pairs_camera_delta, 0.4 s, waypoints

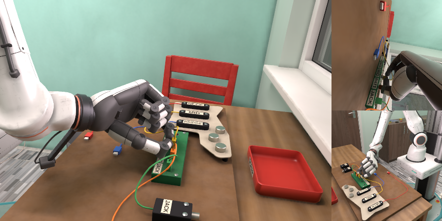R 19 65 574, 87 47 12, 17 -53 83, 0, tips 24 50 155, 26 79 158, 9 64 89, -14 61 79, -31 60 72. Base. Camera 1106, 6 -92 -40

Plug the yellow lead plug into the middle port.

position x=+0 y=+2 z=+1 thumb thumb_x=+1 thumb_y=+6 thumb_z=-2 index index_x=+1 index_y=-6 index_z=-3 middle middle_x=+0 middle_y=+0 middle_z=+0 ring ring_x=+0 ring_y=+0 ring_z=+1 little little_x=+0 little_y=+0 little_z=+0 | base forward=+0 left=+0 turn_left=+0.0
